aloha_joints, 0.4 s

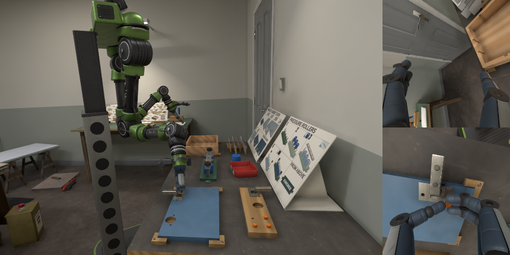R joints 68 -23 121 -27 -68 -135, 144 -502 34, 0 0 -100, 33 94 0, 0, tips 0 -9 129, 12 8 130, -12 8 131. L joints 0 -8 137 11 -108 16, 512 205 245, 86 1 -51, -49 -28 -83, 126, tips 0 75 145, 12 -74 147, -12 -74 147. Torso joints 687. Base. Camera -157 -1220 443, 44 88 -20, 89 -46 -5
[0.008, -0.146, 2.396, 0.183, -1.886, 0.272, 1.00, 0.000, 0.075, 0.145, 0.012, -0.074, 0.147, -0.012, -0.074, 0.147, 1.189, -0.408, 2.111, -0.473, -1.180, -2.354, 0.00, 0.000, -0.009, 0.129, 0.012, 0.008, 0.130, -0.012, 0.008, 0.131, 0.687, 0.000, 0.000, 0.000]

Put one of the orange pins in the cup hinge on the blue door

[0.008, -0.146, 2.396, 0.183, -1.886, 0.272, 1.00, 0.000, 0.075, 0.145, 0.012, -0.074, 0.147, -0.012, -0.074, 0.147, 1.190, -0.409, 2.089, -0.477, -1.160, -2.344, 0.00, 0.000, -0.007, 0.128, 0.012, 0.006, 0.129, -0.012, 0.006, 0.130, 0.686, 0.000, 0.000, 0.000]
